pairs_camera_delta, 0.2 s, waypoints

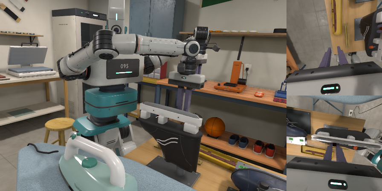R 156 76 776, -5 96 26, -81 -19 55, 14. L 260 -44 979, -6 97 25, -58 17 -79, 26. Base. Camera 517, 5 -96 -26

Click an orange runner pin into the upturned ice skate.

R: position x=+1 y=-1 z=+0 rotation rx=+0.0 ry=+0.0 rz=-0.1 grip=+15 | L: position x=+0 y=+0 z=+0 | base forward=+0 left=+0 turn_left=+0.0
